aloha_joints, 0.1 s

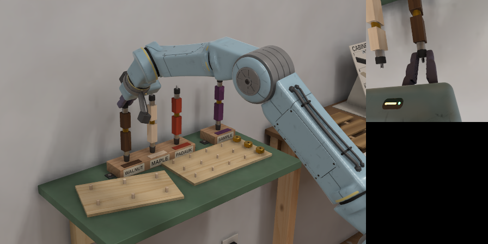R joints -10 44 -5 61 -14 39 0, 814 85 1086, 68 0 -74, 0 100 -1, 17. Torso joints 494. Base. Camera -317 831 1598, 70 -60 -39, -64 -77 1
[-0.179, 0.764, -0.091, 1.064, -0.237, 0.675, -0.005, 0.23, 0.494, 0.000, 0.000, 0.000]

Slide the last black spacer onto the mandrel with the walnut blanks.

[-0.175, 0.762, -0.084, 1.070, -0.230, 0.669, -0.005, 0.37, 0.493, 0.000, 0.000, 0.000]
